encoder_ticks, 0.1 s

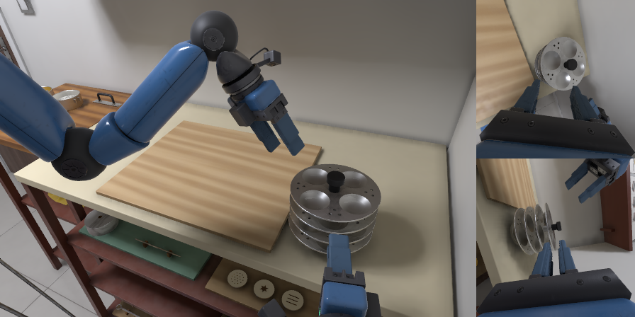R joints 18 5 81 91 -71 -3, 578 -153 145, 59 81 -1, 1 0 100, 17. L joints -15 23 108 10 -103 -145, 591 35 226, 40 -29 -87, 17 -91 38, 60. Torso joints 777. Base. Camera 330 -400 550, 30 76 -57, 91 -41 -7
2249,2106,2975,3080,1236,2013,17,1872,2304,3282,2163,879,394,60,777,0,0,2048

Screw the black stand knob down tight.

done
